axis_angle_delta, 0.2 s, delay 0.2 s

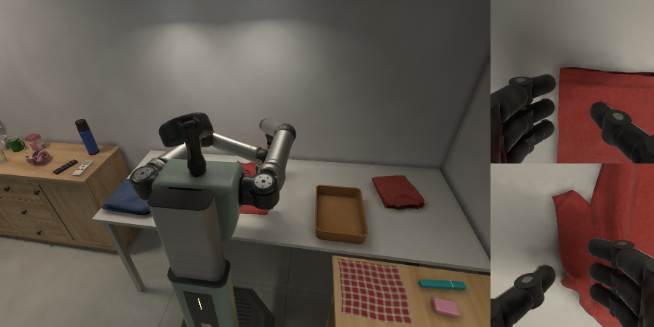R 683 -202 66, -1 0 -100, -37 93 0, 28, tips 0 -24 145, 23 22 147, 0 22 146, -23 22 147. L 366 -196 58, 0 0 -100, 0 100 0, 30, tips 0 25 145, 23 -23 147, 0 -23 147, -23 -23 147. Base. Camera -712 -354 1108, 79 18 -58, 18 -98 -7

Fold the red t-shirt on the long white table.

right position: 0.4 0.1 -3.0; rotation: -0.18 -0.29 -0.94 1.3; gripper: 2.9; thumb: 0.0 0.0 0.0; index: 0.0 0.0 0.0; middle: 0.0 0.1 -0.1; ring: 0.0 0.0 0.0
left position: -0.1 -0.3 -2.6; rotation: 0.11 0.08 0.99 0.7; gripper: 3.1; thumb: 0.0 0.1 0.0; index: 0.0 0.1 0.0; middle: 0.0 -0.1 0.0; ring: 0.0 0.1 0.0
base: 0.0 0.0 0.0
